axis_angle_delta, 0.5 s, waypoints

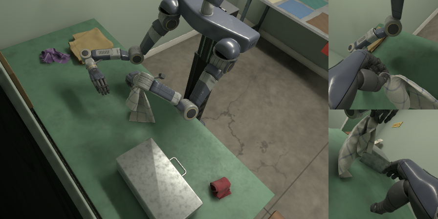R 540 -208 936, 7 58 -82, 11 81 58, 80, tips 15 -1 124, 21 94 126, 4 94 125, -13 94 122, -28 95 107. L 435 -31 1075, -4 -14 -99, 27 95 -15, 0, tips 15 -48 121, 22 -59 126, 5 -57 125, -13 -53 122, -27 -54 109. Base. Camera 936 664 2041, -43 -40 -80, -77 63 10

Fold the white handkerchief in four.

right position: 0.0 0.4 -0.5; rotation: 0.90 -0.23 0.38 7.1; gripper: 8.0; thumb: 0.0 0.0 0.0; index: 0.0 -0.1 0.0; middle: 0.0 0.0 0.0; ring: 0.0 0.0 0.0; little: 0.1 0.0 0.0
left position: -0.4 -0.1 0.9; rotation: 0.08 0.01 -1.00 9.2; thumb: 0.3 -1.8 -0.9; index: -0.2 1.7 -0.7; middle: 0.0 0.7 -0.3; ring: 0.0 0.0 0.0; little: 0.0 0.0 0.0
base: 0.0 0.0 0.0
